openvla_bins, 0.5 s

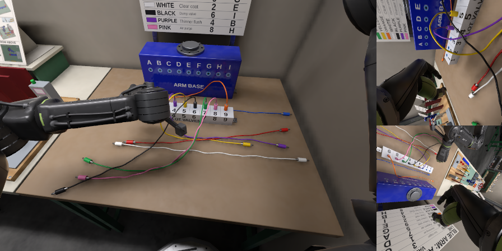R 74 -392 385, -10 -21 97, -68 73 9, 15, tips 15 26 124, 15 68 125, 6 44 74, -10 40 66, -21 39 60. L -181 -40 540, -71 36 61, -17 74 -65, 14, tips 15 -26 125, 15 -68 126, 6 -43 74, -10 -40 66, -22 -39 60. Base. Head -8 49. Camera 505, 0 -66 -75

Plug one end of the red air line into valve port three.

128 128 128 128 128 128 37 128 128 128 128 128 128 128 128 128 128 128 128 128 128 128 124 143 133 126 140 112 38 128 128 128 128 128 128 128 128 128 128 128 128 128 128 128 128 128 128 128 128
